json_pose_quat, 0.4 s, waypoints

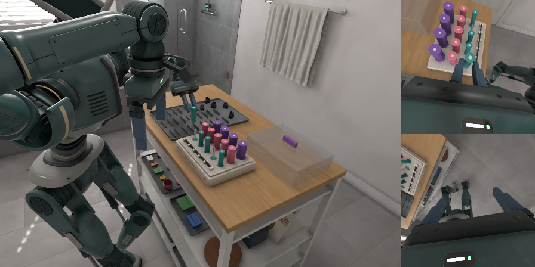R 349 -227 379, 0 0 -100, 0 -100 0, 110. L 335 277 178, 46 -53 -71, -76 -65 0, 20. Base. Camera 518 -667 662, -12 84 -53, 98 18 5
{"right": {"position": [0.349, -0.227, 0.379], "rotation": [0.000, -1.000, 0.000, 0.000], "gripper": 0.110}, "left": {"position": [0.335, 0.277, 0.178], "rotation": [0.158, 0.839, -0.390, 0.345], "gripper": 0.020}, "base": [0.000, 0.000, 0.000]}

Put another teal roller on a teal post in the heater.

{"left": {"position": [0.350, 0.258, 0.155], "rotation": [0.160, 0.841, -0.386, 0.344], "gripper": 0.000}}
